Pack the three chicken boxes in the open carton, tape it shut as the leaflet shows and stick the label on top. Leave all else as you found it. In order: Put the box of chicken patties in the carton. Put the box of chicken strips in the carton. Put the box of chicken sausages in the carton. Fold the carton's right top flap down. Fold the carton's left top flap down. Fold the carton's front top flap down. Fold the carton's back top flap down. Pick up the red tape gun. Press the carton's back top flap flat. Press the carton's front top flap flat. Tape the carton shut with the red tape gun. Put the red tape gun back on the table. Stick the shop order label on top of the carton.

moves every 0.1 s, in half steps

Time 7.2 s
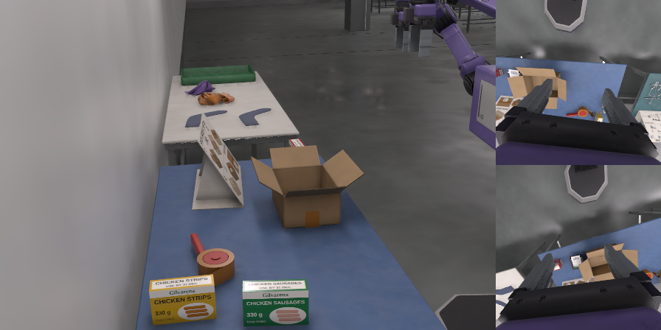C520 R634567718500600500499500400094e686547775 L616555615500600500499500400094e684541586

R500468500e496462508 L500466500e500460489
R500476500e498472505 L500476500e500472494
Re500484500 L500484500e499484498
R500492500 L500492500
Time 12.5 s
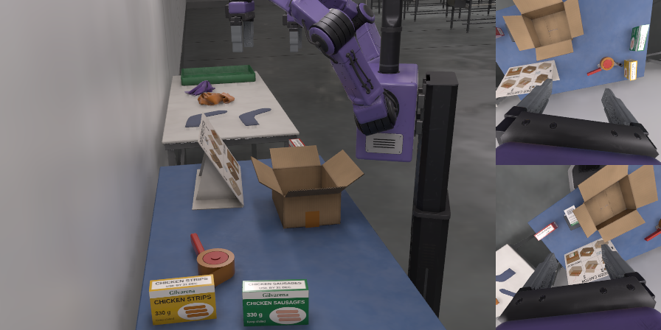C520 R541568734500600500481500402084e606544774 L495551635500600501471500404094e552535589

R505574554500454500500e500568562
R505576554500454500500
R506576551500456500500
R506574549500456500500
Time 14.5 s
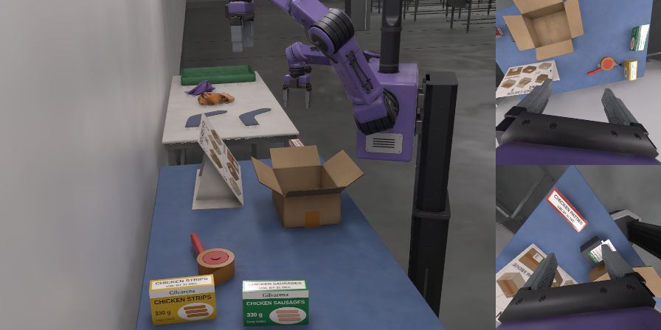C520 R545633778500600500592500460084e625592798 L495551636500600500471500404094e552535588

R506574551500456500500
R506574551500454500500
R506574551500454500500
R506574551501454502500
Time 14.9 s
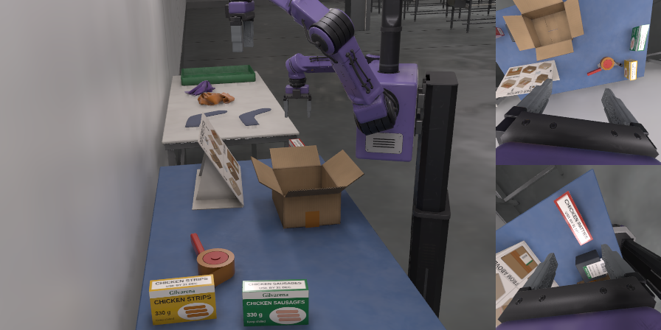C520 R546644785501600499598499483084e629594798 L495551636500600500471500404094e552535588

R505574552501456502500
R505574552501456502500
R506570549501458502500
R504550535500468500500
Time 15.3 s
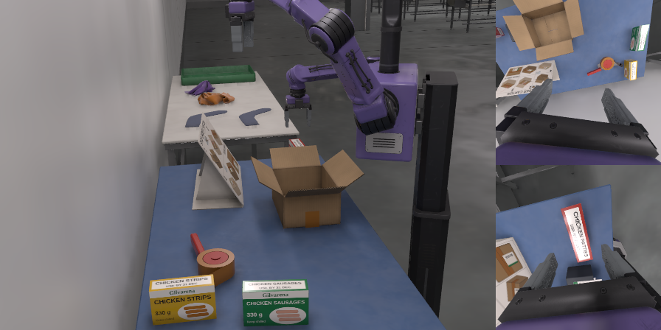C520 R547658795500600499599500511084e631596798 L495551636500600500471500404094e552535588

hold
hold
hold
hold
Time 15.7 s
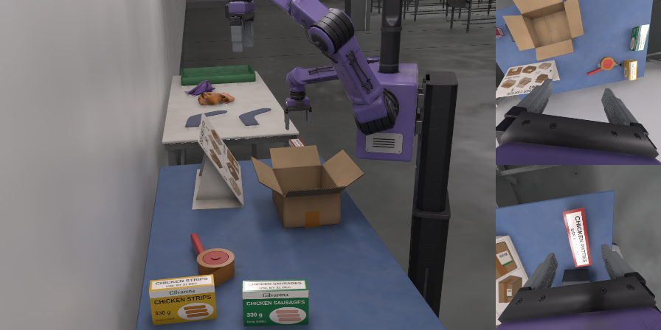C520 R547660796500600499599500516084e631597798 L495551636500600500471500404094e552535588

hold
R499532498
R501564497
R501590497500502500500
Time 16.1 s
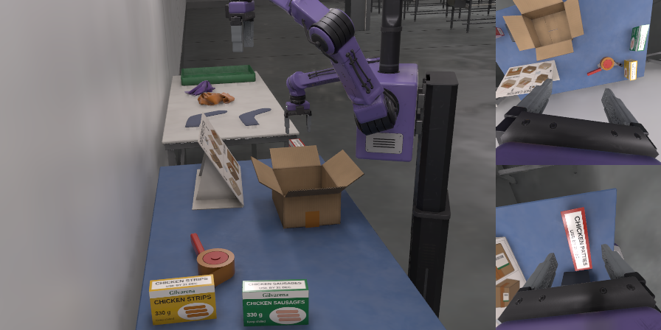C520 R547666796500600499599500516084e630597798 L495551636500600500471500404094e552535588

R501592497
R501590497
R501584497e485518499
R501566497
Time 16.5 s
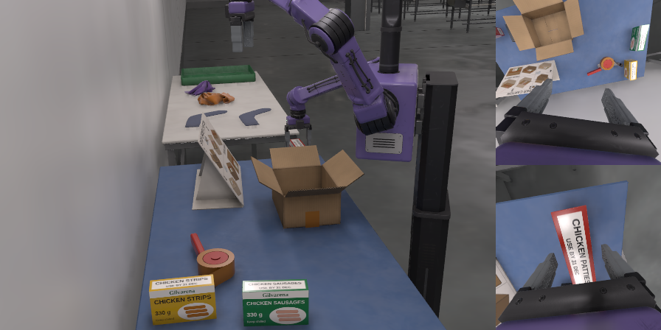C520 R548682796501600499599500515084e627599798 L495551636500600500471500404094e552535589

R499548498
R500526500
hold
R500502500503500501500
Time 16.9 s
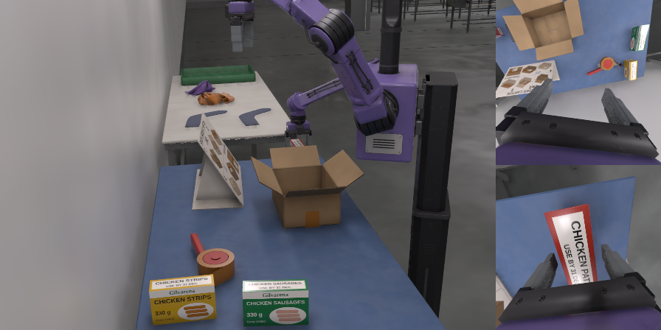C520 R547686796500600499599500515084e626601798 L495551636500600500471500404094e552535589

R500500500503500501460
R500500500500500500460
R500500500500500500460
R499500498500500500490
R499500498500500500490
